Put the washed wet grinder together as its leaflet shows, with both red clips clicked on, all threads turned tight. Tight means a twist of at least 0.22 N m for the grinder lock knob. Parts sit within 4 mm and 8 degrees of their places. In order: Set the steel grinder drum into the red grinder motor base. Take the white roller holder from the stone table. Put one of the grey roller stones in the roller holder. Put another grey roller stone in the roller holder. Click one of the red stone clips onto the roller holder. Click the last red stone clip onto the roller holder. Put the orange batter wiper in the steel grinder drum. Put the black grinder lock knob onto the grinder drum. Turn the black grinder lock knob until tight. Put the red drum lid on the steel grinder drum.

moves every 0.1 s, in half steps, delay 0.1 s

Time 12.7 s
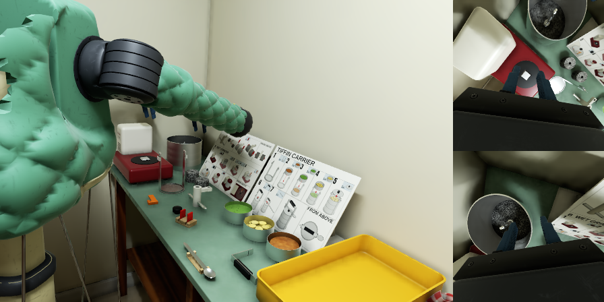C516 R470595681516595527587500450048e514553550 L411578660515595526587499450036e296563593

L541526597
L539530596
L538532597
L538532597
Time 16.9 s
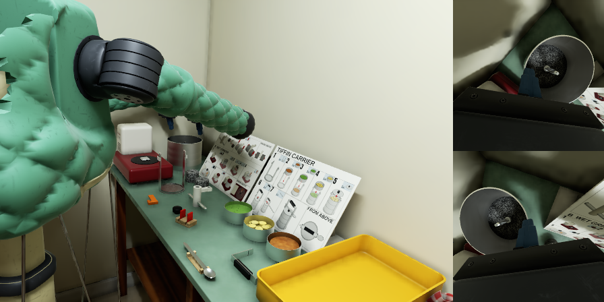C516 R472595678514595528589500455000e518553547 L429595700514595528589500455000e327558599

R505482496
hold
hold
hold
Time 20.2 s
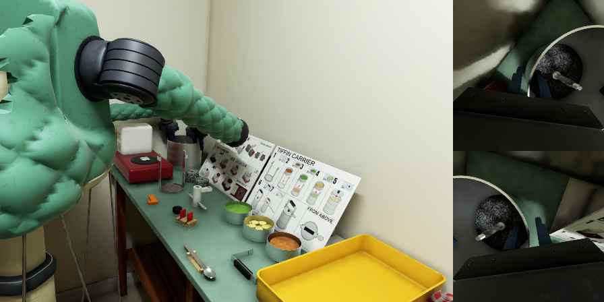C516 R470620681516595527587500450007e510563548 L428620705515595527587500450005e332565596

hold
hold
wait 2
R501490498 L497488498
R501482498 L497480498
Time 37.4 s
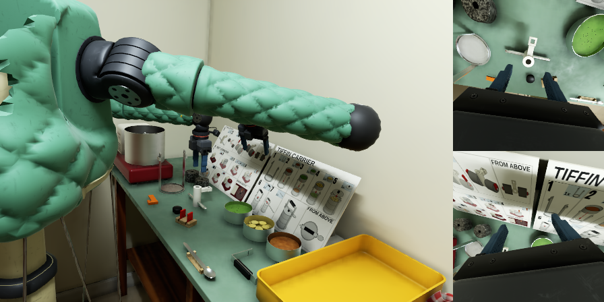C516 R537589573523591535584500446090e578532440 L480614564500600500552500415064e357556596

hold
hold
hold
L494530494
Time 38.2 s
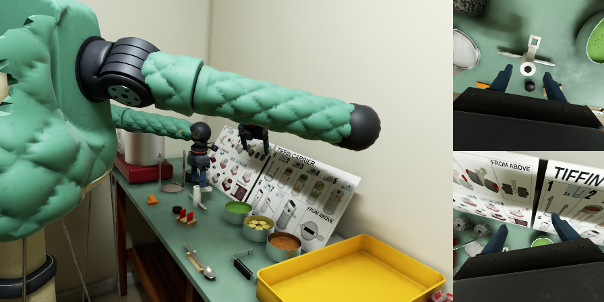C516 R537589573523591535584500445090e578531440 L478629563500600500553500415064e356563594

L498534496
L497514498
L497504498
hold
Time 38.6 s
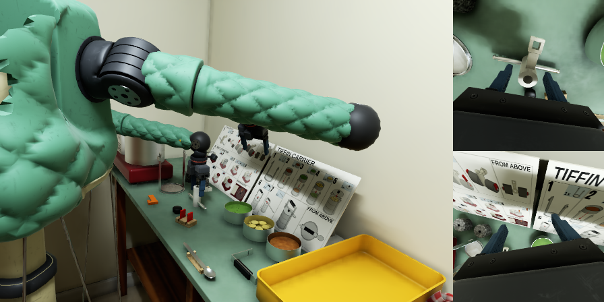C516 R537589573523591535584500446090e578531440 L478635563500600500553500415064e356566592

L498496499500500500460
L498496499500500500460
L498496499500500500460
L497498498500500500460
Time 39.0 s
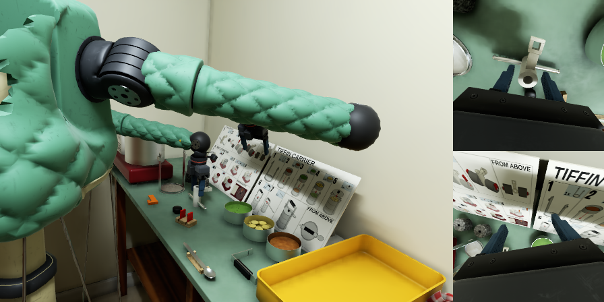C516 R537589573523591535584500446090e578531440 L479635563500600500553500415035e356566592

L497496498500500500490
L497496498500500500490
L498496499500500500490
hold
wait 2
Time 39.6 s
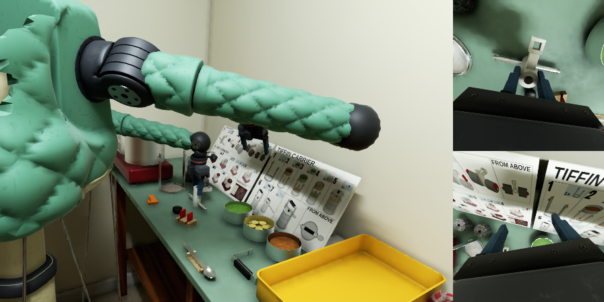C516 R537589573523591535584500446090e578531440 L479635563500600500553500415034e356566592

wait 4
L497498501
hold
hold
hold
L497466498500496500500
L497434498500492500500
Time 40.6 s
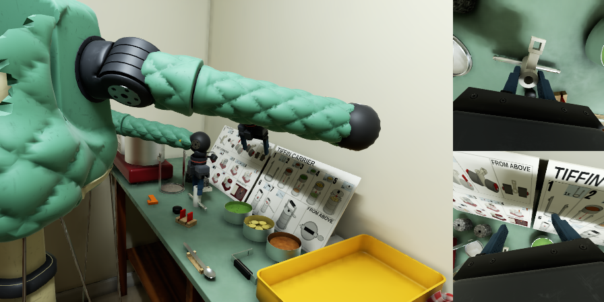C516 R537589573523591535584500446090e578531440 L478635563500600500553500415034e356565593

L498404499500484500500
R492498502500498500500 L496392500500476500500
R465512518500480500500 L488384504500472500500
R436530538500462500500 L476392508500472500500
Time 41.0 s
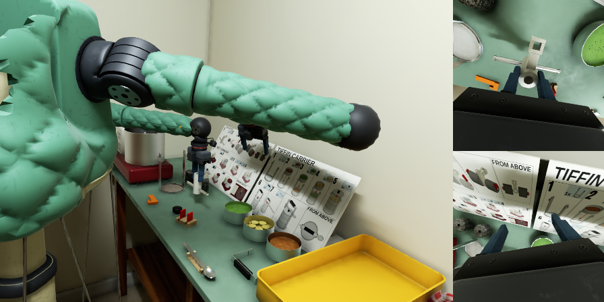C516 R536589574522591536585500447090e578533442 L478615564500600500565500424034e355557596

R419540550500452500500 L458398521500472500500
R411542555500448500500 L443406530500470500500
R412540553500448500500 L433420536500472500500
R411542551500448500500e482546567 L423426539499472502500
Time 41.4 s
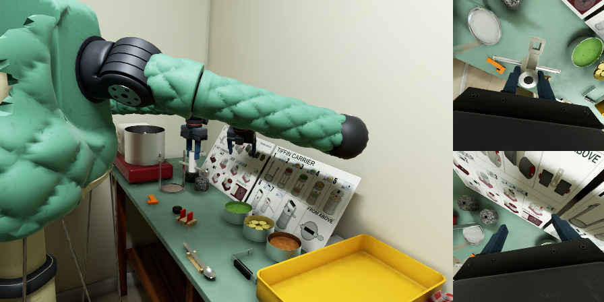C516 R519598585508591541598500481090e575544455 L469594569501600500580499439034e344549601

R413542549502448501500e478544569 L417434542499472502500
R414542547502448501500e474544571 L414438543500472500500
R416542547500450500500 L414442543500472500500e420468511
R415544548500448500500 L416442544499470502500e419434515
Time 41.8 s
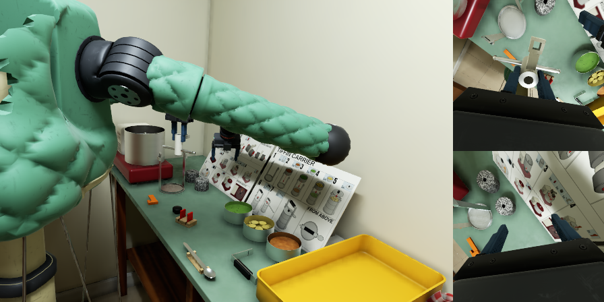C516 R500608596492591541598500520090e570552469 L451581578501600500590499457034e326543604

R418550548502448501500 L422446541499474502500e424434511
R423554544502448501500 L431452535500478500500e434458503
R443560530500454500500 L458472518500486500500
R463562517500460500500
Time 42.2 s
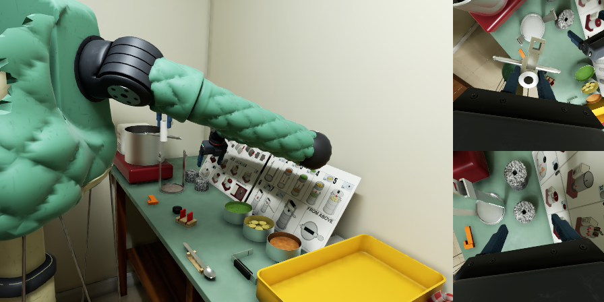C516 R483620606477591535583500556090e564561482 L436571587501600499597499475034e312533605

R485538505502476501500
R496510500
L497496498
hold
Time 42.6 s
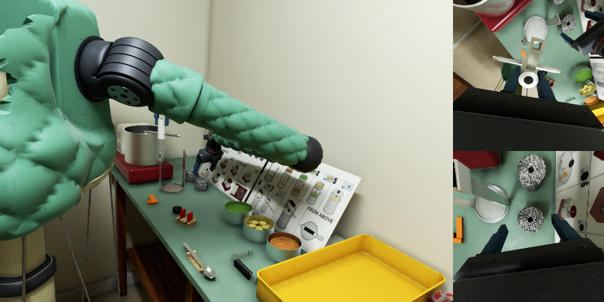C516 R481628608471591531574500567090e562563484 L436570587500600499597500475034e312532605

hold
hold
L498498499
R500498500
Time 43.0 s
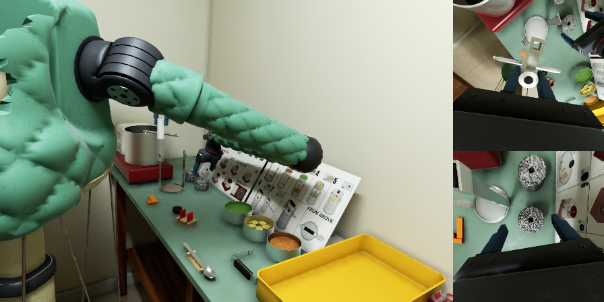C516 R480627608471591531574500567090e562563484 L435570587500600499597500475034e312533605

hold
hold
hold
hold
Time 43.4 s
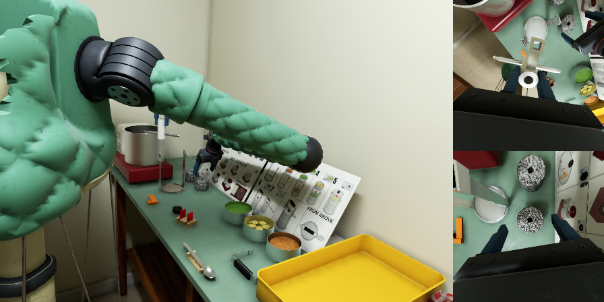C516 R481628608471591531574500567090e562563484 L435571587500600499597500475034e312533605

R494528506499500497500
R492558509
R490566508
R491556506
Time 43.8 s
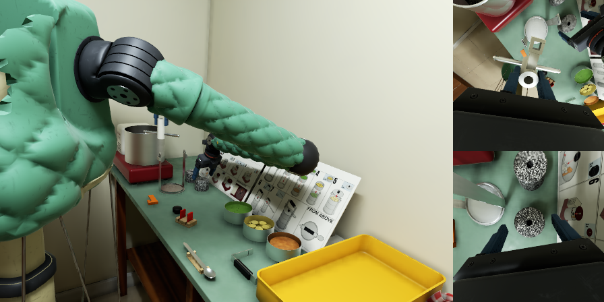C516 R480638610472591531574500567090e559567486 L435571587500600499597500475034e312533605

R492544505
R493532503
R496514500
hold
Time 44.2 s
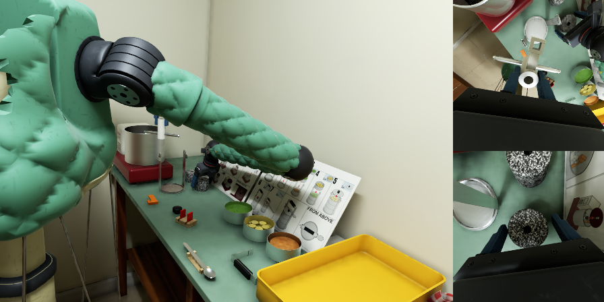C516 R479646611472591531574500567090e557571487 L435571587500600499597500475034e312533605

hold
R497496498500500500460
R498496499500500500460
R498496499500500500460
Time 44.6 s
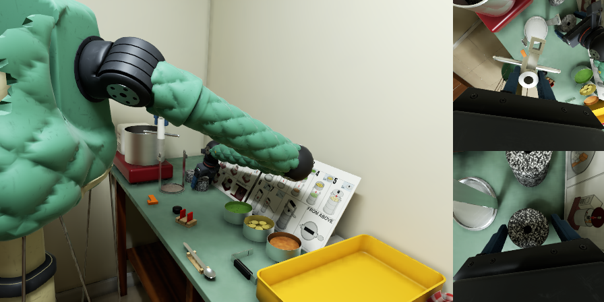C516 R479645611472591531574500567068e557571486 L435571587500600499597500475034e312533605

R498496499501500498460
R498496499501500498490
R498496499500500500490
R498496499500500500490
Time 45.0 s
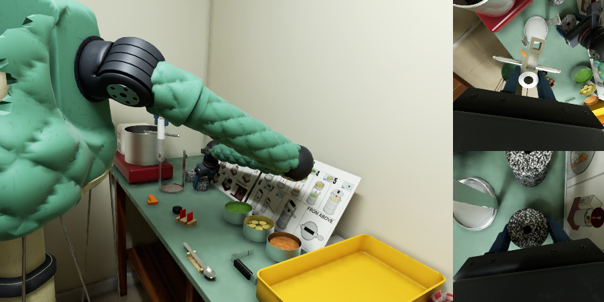C516 R479645611472591531574500567068e557571486 L435571587500600499597500475034e312533605

hold
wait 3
R495468492498510506500
R496438483495522516500e512484489
R496418469489542533500e520482468
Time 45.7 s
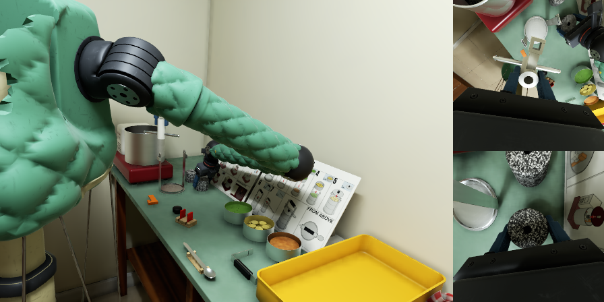C516 R479642610471590531578503563068e559569484 L435571587500600499597500475034e312532605

R494410456482560548500e524488447
R493408448477568556500e525488438
R494408449473568558500e523486437 L497496498
R495412452468564558500e521482445
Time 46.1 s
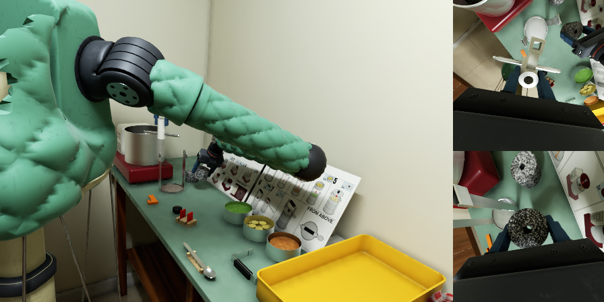C516 R478624601455582535589540522068e565565470 L435570587500600499597500475034e312532605

R495410452463562559500
R493410451459558562500
R491412450457554561500
R490406449453552563500
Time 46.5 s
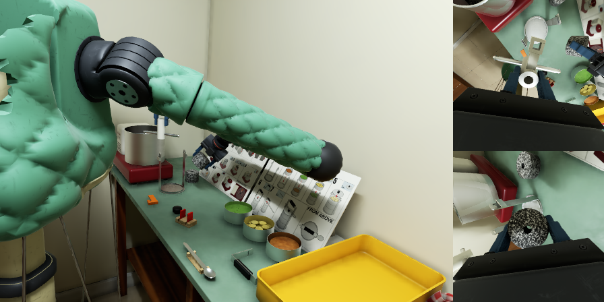C516 R477606591438568538561573469068e571558456 L435571587500600499597500475034e311533605

R486408451452548562500
R479408454446546563500
R468416461444538562500
R448440481444534559500
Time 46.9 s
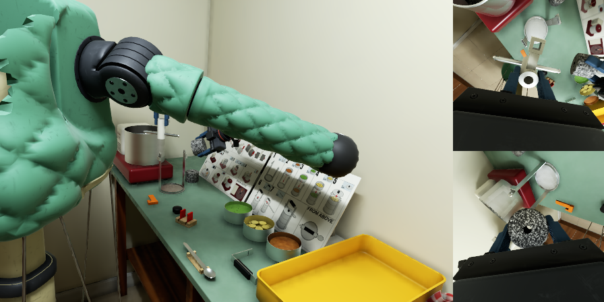C516 R474587581424552540509569428068e574550446 L435571587500600499597500475034e311533605

R434468499451528552500
R451486507470516533500
hold
R499494497499500502500
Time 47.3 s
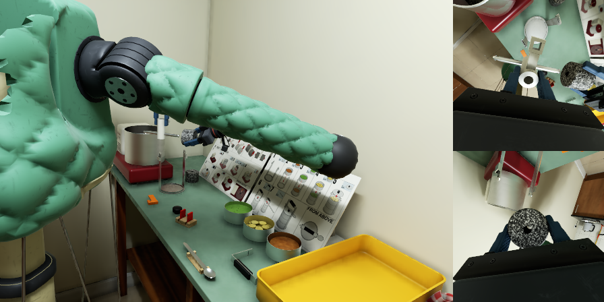C516 R464581580417539540478542412068e573554449 L435571587500600499597500475034e311533605

R499494494
R495494497
R487496501501500503500
R477498507502500504500
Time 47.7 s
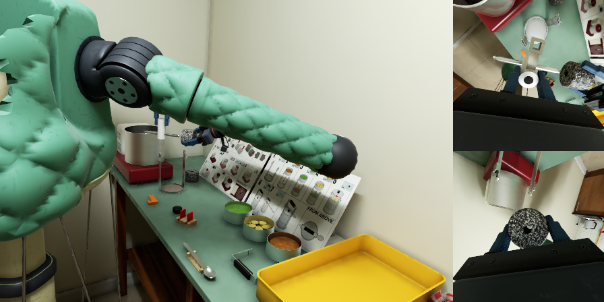C516 R464581580417539539478542412068e572554449 L435571587500600499597500475034e311533605

R474498507
R476496504
R479494503
R480496502
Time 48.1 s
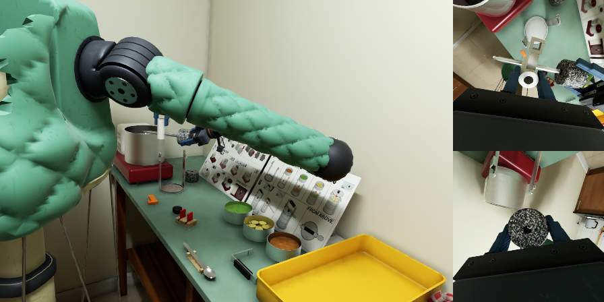C516 R459582582416537540477542412068e571557452 L435571587500600499597500475034e311533605

hold
R494494498
R497494498500498500500
hold
